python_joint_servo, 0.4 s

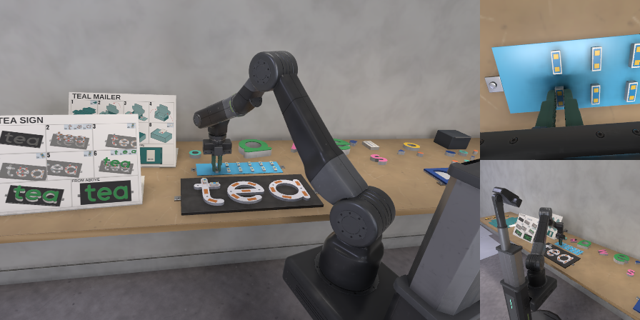R joints -19 55 63 0 62 34, 665 135 18, -1 0 -100, -26 -97 1, 11. Torso joints 439. Base. Camera -324 547 586, 80 -42 -44, -43 -90 6
arm.servo_j([-0.326, 0.959, 1.107, -0.002, 1.080, 0.588])
arm.gripper.move(0.011)
torso.move(0.439)
base.move(0.000, 0.000, 0.000)

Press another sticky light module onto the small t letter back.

arm.servo_j([-0.371, 0.853, 1.171, -0.003, 1.122, 0.633])
arm.gripper.move(0.000)
